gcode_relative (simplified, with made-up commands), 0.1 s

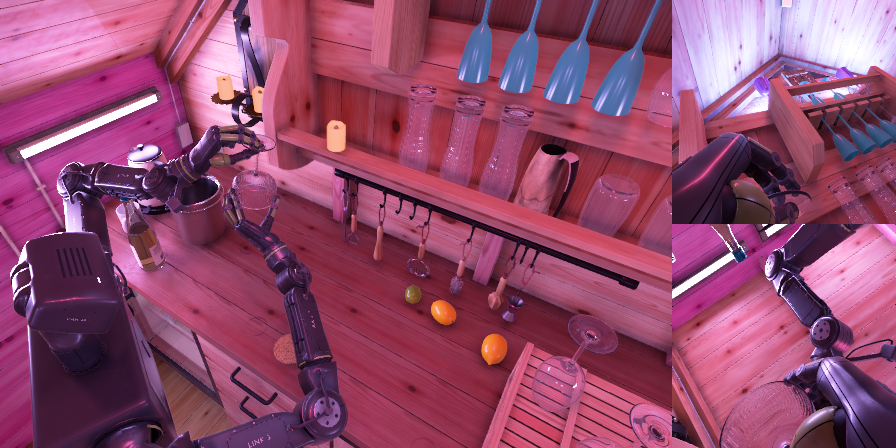R 435 225 388, 46 73 50, -88 43 19, 96, tips 15 -8 124, 21 104 125, 4 102 125, -13 98 122, -27 94 107. L 451 217 527, 95 -25 -17, -16 5 -99, 3, tips 14 -40 124, 25 -57 125, 3 -57 126, -10 -43 56, -22 -42 51. Camera 190 -561 1001, 39 64 -66, 85 -52 0

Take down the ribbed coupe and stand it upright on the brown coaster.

T1 G91 G1 X0.0 Y0.0 Z0.0 A0.0 B0.0 C0.0 S81.3
T2 G91 G1 X0.0 Y0.0 Z0.0 A0.0 B0.0 C0.0 S20.8
T2 M100 (thumb) 0.6 1.9 -0.1
T2 M100 (middle) 1.5 -0.1 -0.1
T2 M100 (ring) 0.0 2.0 2.0
T2 M100 (little) 0.0 0.0 1.0
